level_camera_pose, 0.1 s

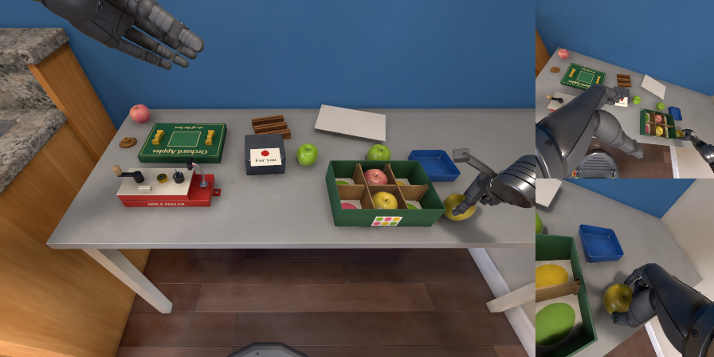R 499 518 375, -6 100 5, 71 0 71, 39, tips 16 10 125, 15 84 126, 6 44 69, -10 40 61, -21 40 56. L -97 123 338, 81 59 3, 28 -35 -89, 96, tips 15 12 123, 21 -106 124, 4 -106 125, -13 -107 122, -28 -104 102. Base. Head 0 46. Camera 572, 0 75 66, 100 0 0
R625629344494600505571500571039t500500500i500500500m500500500r500500500l500500500 L476531334581559503528465411096t500500500i500500500m500500500r500500500l500500500 B500500500 E500500

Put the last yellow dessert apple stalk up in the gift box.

R624622344494600506571500571024t500514499i501486499m500500497r500500497l500500499
